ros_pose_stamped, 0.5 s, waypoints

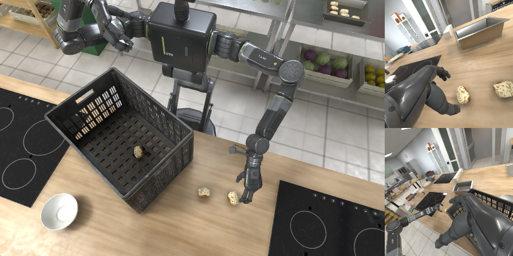R 324 -45 594, -22 83 -52, 97 22 -5, 96, tips 15 -12 123, 21 106 124, 4 106 125, -13 107 122, -28 104 102. L 567 457 100, 26 -17 -95, -90 -40 -17, 76, tips 15 -1 124, 24 -92 125, 6 -93 125, -10 -40 66, -21 -39 60. Camera 892 339 1134, -46 -14 -87, -31 95 1
right_pose: {position: {x: 0.3240, y: -0.0453, z: 0.5941}, orientation: {x: -0.553, y: -0.673, z: -0.287, w: 0.397}}
right_gripper: {position: 0.0960}
right_thumb: {thumb_x: 0.0149, thumb_y: -0.0120, thumb_z: 0.1231}
right_index: {index_x: 0.0211, index_y: 0.1056, index_z: 0.1242}
right_middle: {middle_x: 0.0039, middle_y: 0.1063, middle_z: 0.1253}
right_ring: {ring_x: -0.0125, ring_y: 0.1067, ring_z: 0.1216}
right_little: {little_x: -0.0281, little_y: 0.1043, little_z: 0.1022}
left_pose: {position: {x: 0.5675, y: 0.4567, z: 0.0996}, orientation: {x: 0.823, y: -0.547, z: 0.157, w: 0.000}}
left_gripper: {position: 0.0762}
left_thumb: {thumb_x: 0.0146, thumb_y: -0.0013, thumb_z: 0.1244}
left_index: {index_x: 0.0237, index_y: -0.0924, index_z: 0.1252}
left_middle: {middle_x: 0.0063, middle_y: -0.0926, middle_z: 0.1253}
left_ring: {ring_x: -0.0098, ring_y: -0.0401, ring_z: 0.0657}
left_little: {little_x: -0.0209, little_y: -0.0389, little_z: 0.0598}

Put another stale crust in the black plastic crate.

right_pose: {position: {x: 0.3246, y: -0.0448, z: 0.5940}, orientation: {x: -0.553, y: -0.674, z: -0.288, w: 0.397}}
left_pose: {position: {x: 0.5862, y: 0.4445, z: 0.0314}, orientation: {x: 0.834, y: -0.529, z: 0.160, w: 0.000}}
left_gripper: {position: 0.0765}
left_thumb: {thumb_x: 0.0147, thumb_y: -0.0019, thumb_z: 0.1244}
left_middle: {middle_x: 0.0062, middle_y: -0.0921, middle_z: 0.1253}
left_ring: {ring_x: -0.0099, ring_y: -0.0402, ring_z: 0.0655}
left_little: {little_x: -0.0212, little_y: -0.0392, little_z: 0.0595}
